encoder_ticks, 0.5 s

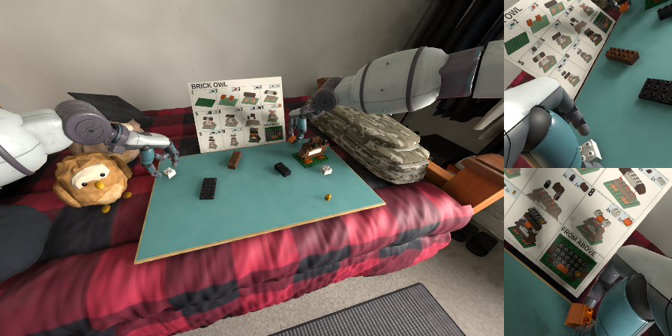R joints -30 132 48 88 87 -33 32, 900 -320 59, 0 -1 -100, 97 23 0, 13, tips 21 33 153, 23 80 155, 9 54 81. L joints 126 62 -94 111 82 -49 10, 749 219 74, 0 0 -100, -76 65 0, 27, tips 21 -25 153, 22 -91 155, 8 -54 93. Torso joints 270. Camera 263 -13 480, 73 -12 -68, -16 -99 0
1702,3550,2598,3054,3034,1667,2410,13,21,33,153,23,80,155,9,54,81,3487,2755,975,3307,2983,1489,2166,27,21,-25,153,22,-91,155,8,-54,93,270

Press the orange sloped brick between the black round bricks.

1725,3494,2677,3052,3234,1593,2066,0,22,46,150,25,68,152,9,55,79,3487,2755,975,3307,2983,1489,2165,27,22,-25,153,22,-91,155,8,-54,93,270
